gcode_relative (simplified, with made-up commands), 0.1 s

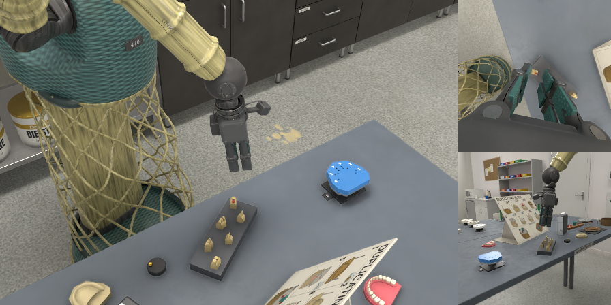R 656 -85 1127, 9 10 -99, 69 -73 -1, 25. Base. Camera 1196 -724 1951, -48 54 -69, 75 67 0

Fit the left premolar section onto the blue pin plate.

G91 G1 X0.6 Y-5.2 Z-6.8 A0.8 B-1.0 C4.3 S25.0
